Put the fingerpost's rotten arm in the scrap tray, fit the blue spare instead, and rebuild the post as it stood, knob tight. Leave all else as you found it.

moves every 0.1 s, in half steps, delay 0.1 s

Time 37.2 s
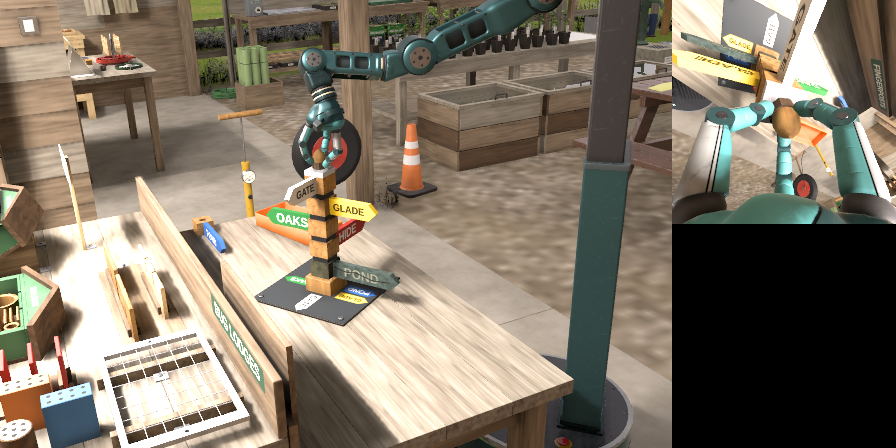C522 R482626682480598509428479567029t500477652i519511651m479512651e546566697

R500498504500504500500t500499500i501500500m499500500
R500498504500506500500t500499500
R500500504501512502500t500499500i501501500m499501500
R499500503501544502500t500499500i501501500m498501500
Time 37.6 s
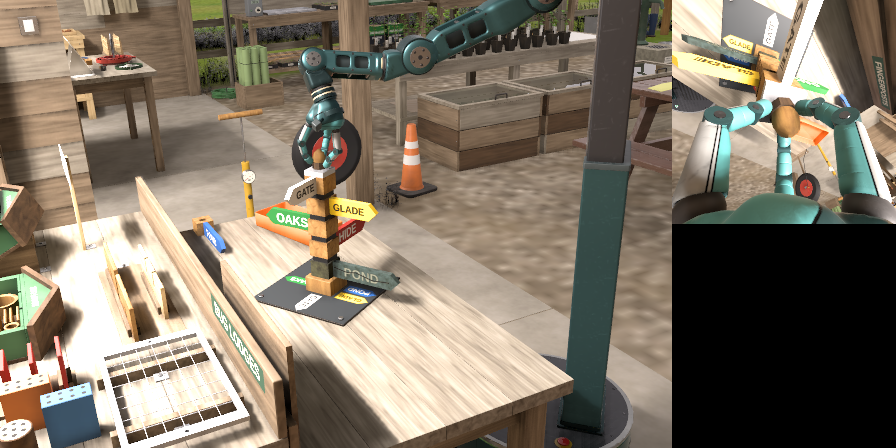C522 R482626682481598509431480569034t500474652i521512652m478513651e546566698

R496500501500578500500t500496500i505503500m496503500
R496500500500600500500t500495500i506503500m496502501
R497500497500608500500t500495500
R497500497500612500500t500498500
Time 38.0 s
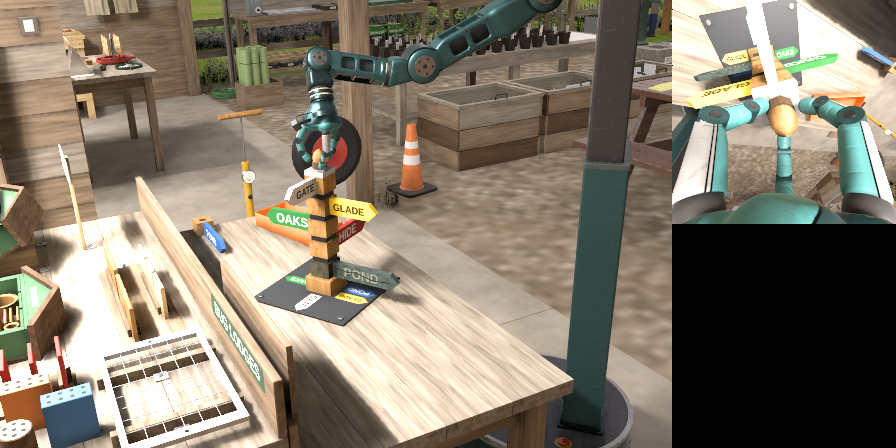C522 R482626682487598518472479594042t500471653i525514652m475515652e549571698

R497500499500614500500
R497500499500614500500
R498500501501612502500
R496500501501604502500
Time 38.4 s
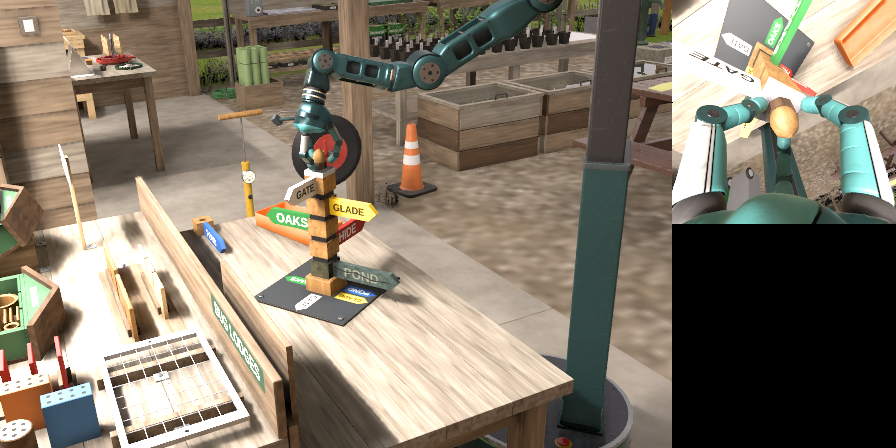C522 R481626682508597521561479577046t500468653i527516652m474515652e552575696

R498500501500590500500
R497500499500554500500
R499500498501520502500
hold
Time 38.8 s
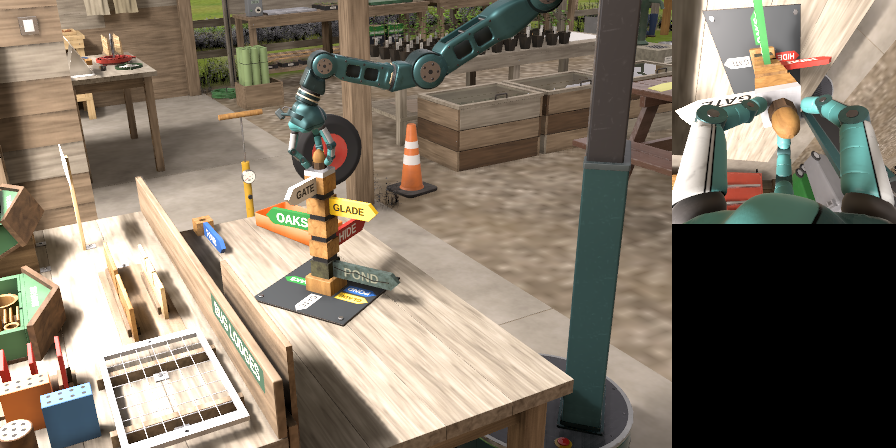C522 R481626682517598514591479536046t500468653i527516652m474515652e551574693

R503500501
Rt500503500i498499500m502499500
Rt500505500i493496500m504498500
Rt500505500i492495500
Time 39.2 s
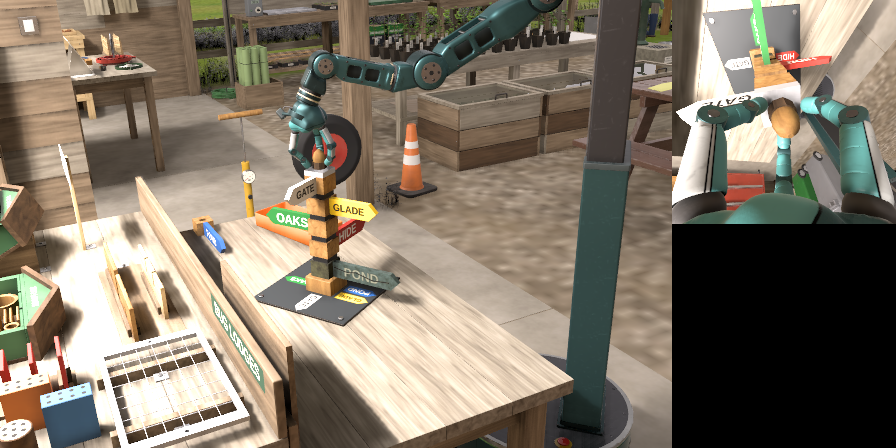C522 R481626682517598514592479534044t500470653i527515652m474515652e552575693

R500500500500498500500t500505500i496498500m504498500
R500500500500496500500t500505500i496498500m499500500
R500500500500496500500t500503499i496498498m505497498
R500500500499488498500t500512495i484491492m517490492
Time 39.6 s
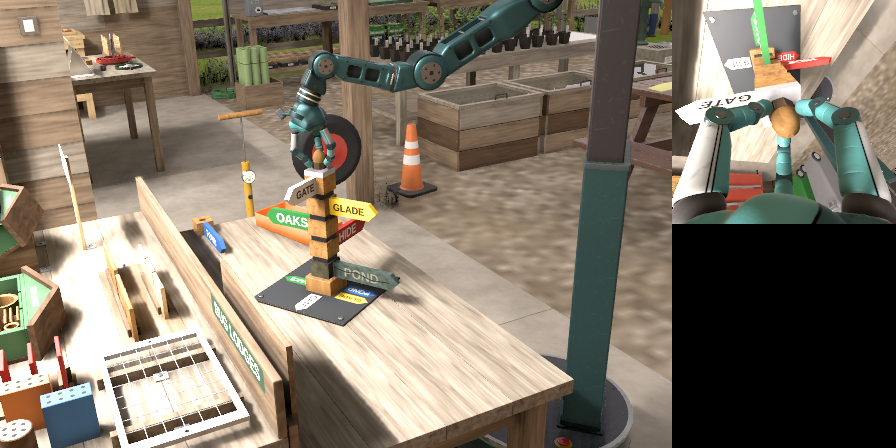C522 R481626682516598514591479536035t500475653i521512652m476514653e552575693

R502500499499456498500t500519490i475486485m527485485
R504500499500422500500t500519490
R504500499500400500500
R504500499500390500500t500522489i475485484m527484484
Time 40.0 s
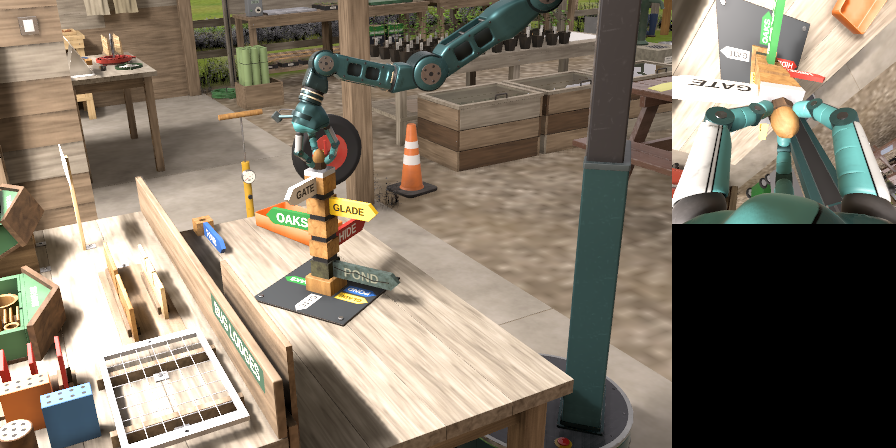C522 R481626682510597520569479569029t500477652i518510651m479512651e552576694

R506500500498386501500t500525486i471483479m530482480
R505500502497386499500t500528484i468481475m534480476
R506500504499386498500i468481476m533481477
R506500504500386500500
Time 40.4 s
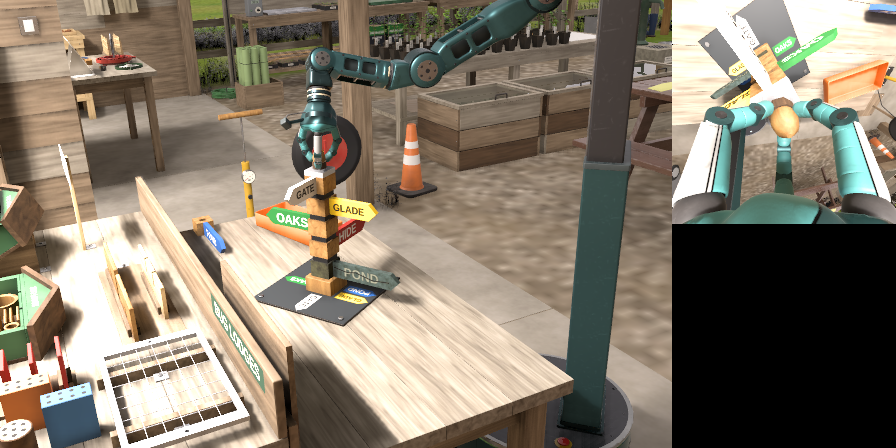C522 R481626682491598520493479598027t500477651i516509650m480512651e551574697

R504502505500394500500i471482478
R504502505499408498500
R504500505499444498500
R501502504499480498500
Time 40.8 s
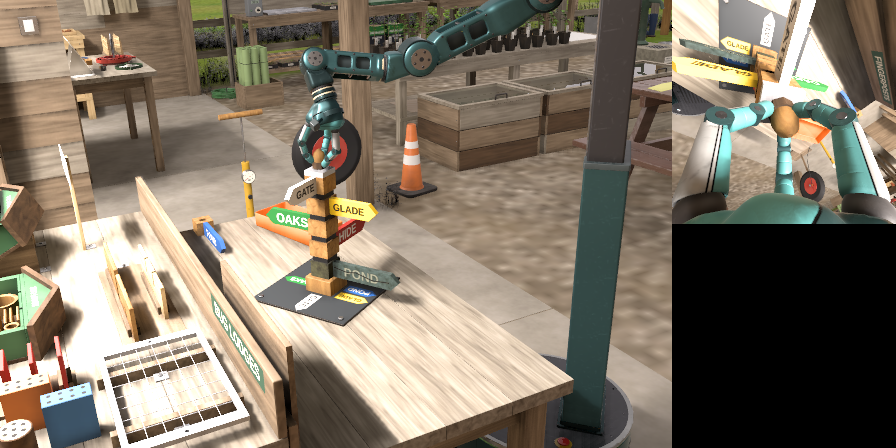C522 R482626682479597509429479568027t500477651i517510650m480512651e547567697

Rt500527484i471482479m531480478
Ri471482479m531480478
Rt500521489i477486486m525484485
Rt500507497i492495496m509494496
R501502504500504500500t500499500i501500500m500500501
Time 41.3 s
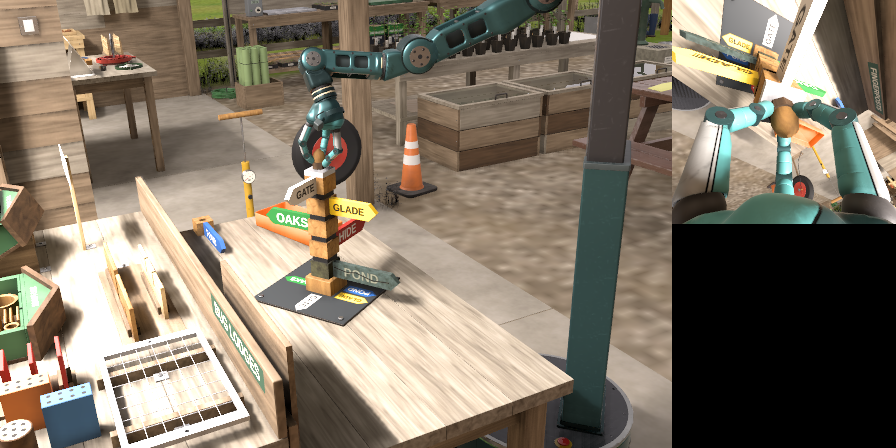C522 R482626682479598508427479565027t500477651i517510650m480512651e546565698

R501502504500508500500t500499500m499501500
R501502502500514500500t500498500i502501500m499501500
R498502501502546499500i500500499m498501499
R498502501502580499500t500496500i503502500m496502500
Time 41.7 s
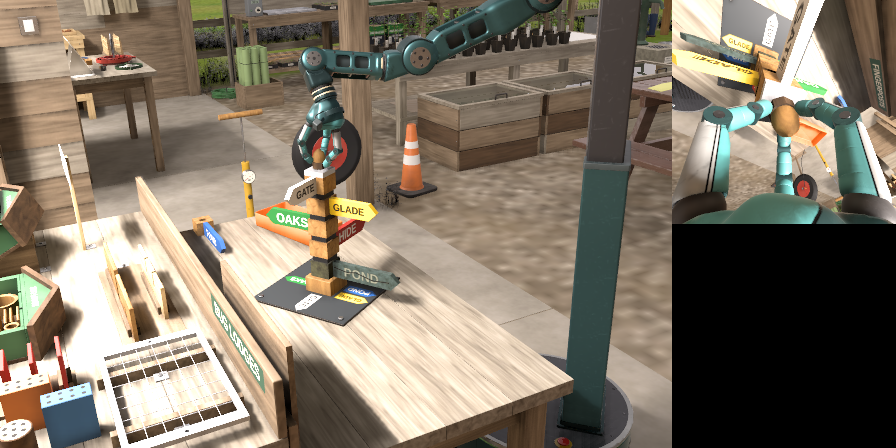C522 R482626682480598509430479568033t500475652i520512651m478513651e547566698

R497500499500602500500t500495500i505503500m495503500
R495498498499612503500t500494500i507504501m496502501
R495500498499614503500i504503501
R497502499500614500500t500499501
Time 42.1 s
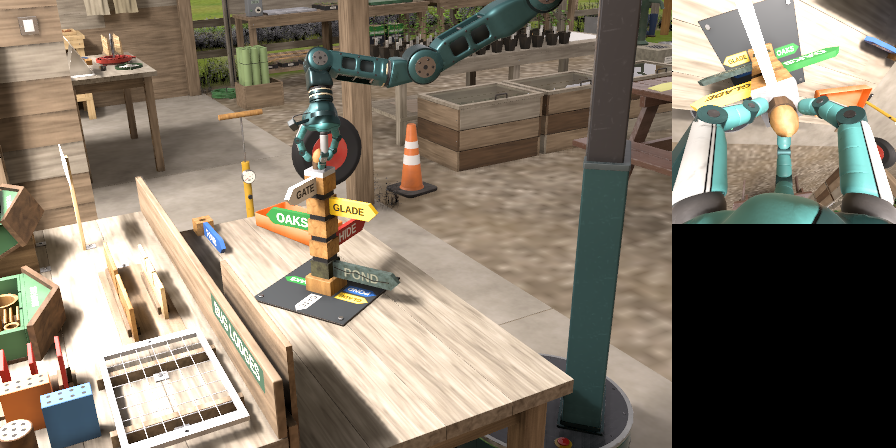C522 R482626682491598520491479597043t500469652i525514651m474515651e550573697

R496500500500614500500
R496498500501614502500
R496498501501608502500t500501500
R498500501500592500500
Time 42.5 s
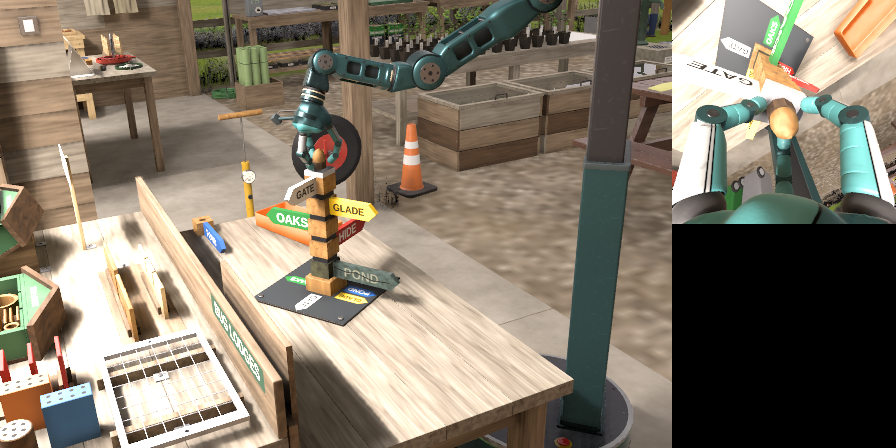C522 R481626682510597520568479570047t500468653i527516652m473516652e552575695

R500500500500556500500
hold
hold
hold
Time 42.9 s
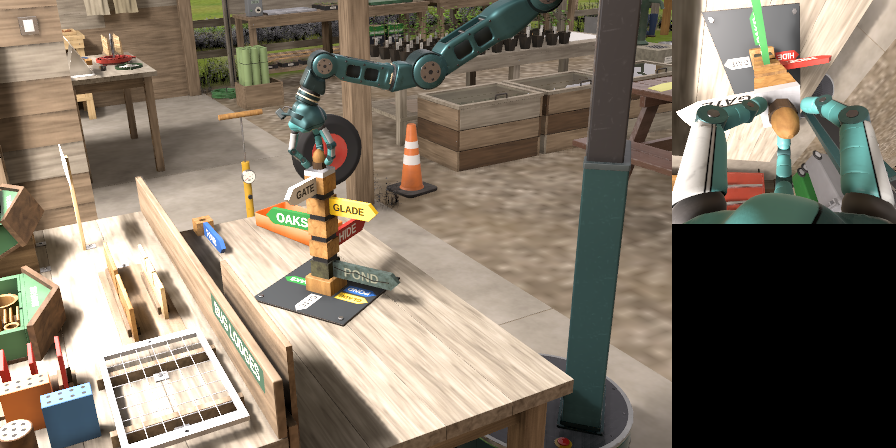C522 R481626682517598514592479534046t500469653i527516652m473516652e551574693

R500500500t500505500i496498501m504498501
Ri492495501m508495501
R500500500500498500500t500505500i496498500m504498500
R500500500500496500500t500505500i495497500m505497500
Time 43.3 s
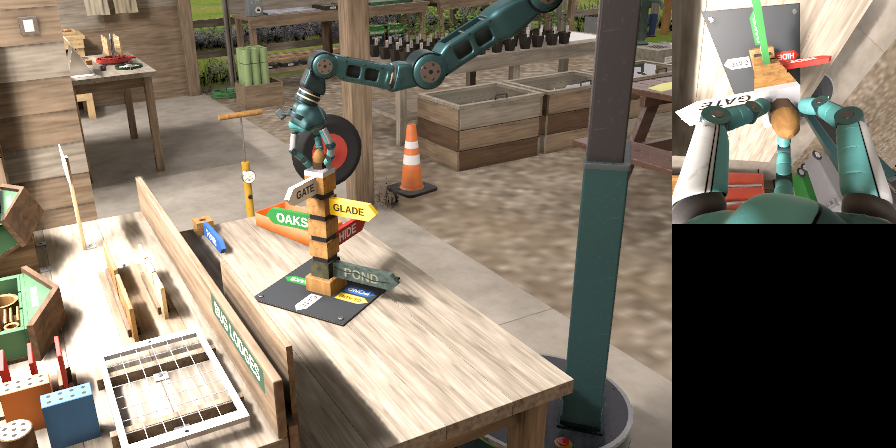C522 R481626682517597514591479535037t500473653i523513653m477513653e551574693

R500500500500496500500t500503499i495497498m506497498
R500500500500490500500t500512495i484491493m517490492
R503500501500458500500t500518491i478487487m524486486
R504500500500422500500t500518491i478487486m525486485
